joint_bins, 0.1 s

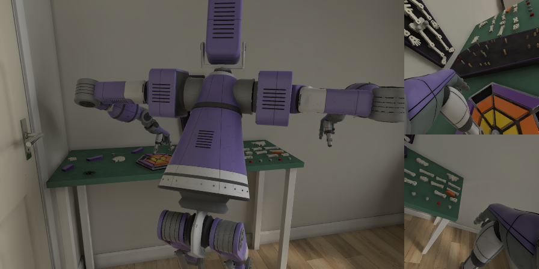R joints 115 113 -90 129 84 -50 8, 360 -406 161, 0 0 -100, 98 17 0, 72, tips 15 -12 123, 15 106 124, 6 44 74, -10 40 66. L joints 112 108 -113 132 64 -31 11, 336 352 49, 0 0 -100, -93 36 0, 69, tips 15 10 124, 15 -103 125, 7 -44 74, -10 -40 66. Torso joints 406. Base. Camera -866 -209 469, 93 27 -25, 28 -96 1

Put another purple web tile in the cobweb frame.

128 128 129 128 128 128 128 190 128 128 128 128 128 128 128 128 128 128 128 128 133 139 126 132 121 123 138 138 128 125 128 128 132 128 128 128 128 128 128 128 127 128 128 128
